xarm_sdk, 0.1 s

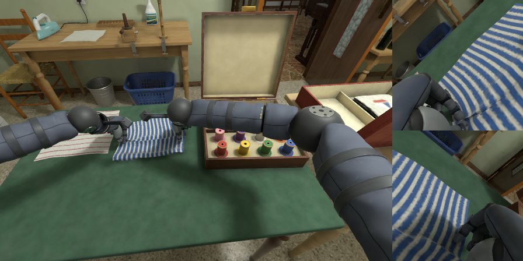R 608 82 817, -1 0 -100, 100 9 -1, 18, tips 15 24 124, 15 70 126, 6 44 74, -10 41 65, -22 39 59. L 578 292 814, 0 0 -100, -100 0 0, 0, tips 16 -39 123, 16 -54 124, 6 -44 68, -10 -41 60, -21 -40 55. Base. Head 2 45. Camera 131 3 1319, 71 2 -71, 3 -100 0
right.set_servo_cartesian([608.4, 82.0, 817.3, -179.5, 0.1, 95.1])
right.set_gripper_position(159)
right.move_thumb(15.1, 23.8, 124.4)
right.move_index(15.2, 70.0, 125.5)
right.move_middle(6.1, 43.5, 73.9)
right.move_ring(-9.8, 40.8, 65.3)
right.move_little(-21.5, 39.2, 59.0)
left.set_servo_cartesian([577.9, 292.3, 813.7, -179.8, -0.2, -89.8])
left.set_gripper_position(0)
left.move_thumb(15.6, -39.1, 122.7)
left.move_index(16.5, -53.9, 124.0)
left.move_middle(6.0, -43.9, 67.7)
left.move_ring(-9.8, -41.0, 59.8)
left.move_little(-21.5, -40.1, 54.6)
base.move(0.0, 0.0, 0.0)
head.move(2.0, 45.1)

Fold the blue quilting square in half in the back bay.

right.set_servo_cartesian([611.5, 82.3, 818.2, -179.4, 0.0, 95.1])
right.set_gripper_position(175)
right.move_thumb(15.4, 22.5, 124.6)
right.move_index(15.2, 71.1, 125.5)
right.move_middle(6.0, 43.5, 73.3)
right.move_ring(-10.2, 39.9, 65.8)
right.move_little(-21.5, 39.3, 58.9)
left.set_servo_cartesian([577.9, 292.4, 812.5, -179.9, -0.1, -89.8])
left.move_thumb(16.5, -46.8, 119.9)
left.move_index(17.4, -46.3, 121.2)
left.move_middle(6.0, -43.9, 65.3)
left.move_ring(-9.8, -42.0, 57.4)
left.move_little(-21.4, -41.1, 52.6)
